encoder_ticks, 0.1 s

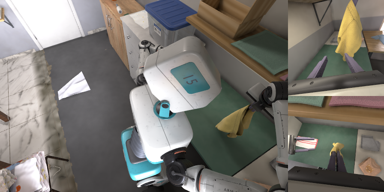R joints 132 37 -87 97 115 -91 52, 449 -106 836, 36 24 -90, 25 -96 -15, 4. L joints 91 76 -85 130 100 -33 -6, 454 111 677, 47 -75 -47, -85 -53 0, 73. Torso joints 287. Base. Camera -99 -321 1452, 14 57 -81, 96 -29 -4
3550,2475,1060,3149,3351,1012,2645,4,3081,2912,1086,3532,3185,1675,1977,73,287,0,0,2048

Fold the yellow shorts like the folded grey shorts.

3557,2466,1049,3138,3362,1004,2746,6,3085,2917,1092,3533,3196,1667,1972,72,287,0,0,2048
